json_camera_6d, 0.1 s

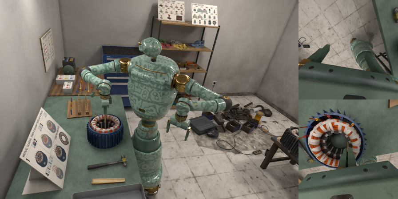R -316 91 1356, -11 86 50, -24 -51 83, 3. L 168 213 1156, -11 86 50, -86 -33 38, 110. Base. Camera 1772, 11 -86 -49
{"right": {"position": [-0.316, 0.091, 1.356], "rotation": [-0.963, 0.027, -0.267, -0.243, -0.507, 0.827], "gripper": 0.003}, "left": {"position": [0.168, 0.213, 1.156], "rotation": [-0.489, 0.387, -0.782, -0.865, -0.332, 0.377], "gripper": 0.110}, "base": [0.000, 0.000, 0.000]}

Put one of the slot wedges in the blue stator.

{"right": {"position": [-0.317, 0.095, 1.359], "rotation": [-0.963, 0.027, -0.267, -0.243, -0.507, 0.827], "gripper": 0.000}, "left": {"position": [0.167, 0.213, 1.156], "rotation": [-0.489, 0.387, -0.782, -0.865, -0.332, 0.377], "gripper": 0.110}, "base": [0.000, 0.000, 0.000]}
